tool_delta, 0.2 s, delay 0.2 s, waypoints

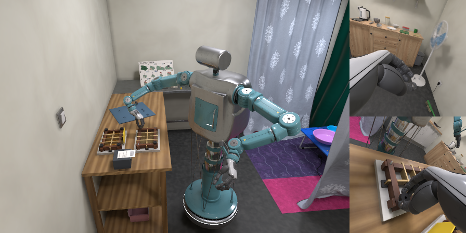R -287 944 1630, 0 100 0, 75 0 -66, 17, tips 14 28 124, 23 60 125, 6 61 125. L 186 799 829, -76 57 -32, -39 0 92, 13, tips 15 -33 124, 21 -61 125, 4 -61 125. Base. Camera 1020, -1 47 88, 100 1 0

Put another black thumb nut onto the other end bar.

R501498504501500502485t501519494i499491497m500491496 L500500500500500500499t500500500i500500500m500501500 B500500500
